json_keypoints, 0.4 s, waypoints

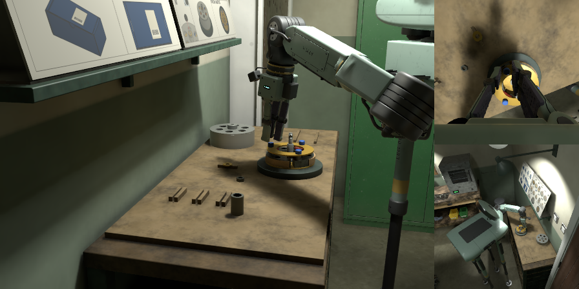R 540 -97 961, 8 -13 -99, -87 -50 0, 21. Camera 997 931 1244, -29 -92 -27, -95 30 -1
{"arm": {"points": [531.3, -81.4, 1079.3, 558.1, -86.9, 960.7, 522.7, -107.1, 960.7]}}

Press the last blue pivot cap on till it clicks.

{"arm": {"points": [542.0, -99.9, 1076.6, 560.2, -89.7, 956.6, 524.7, -109.9, 956.5]}}
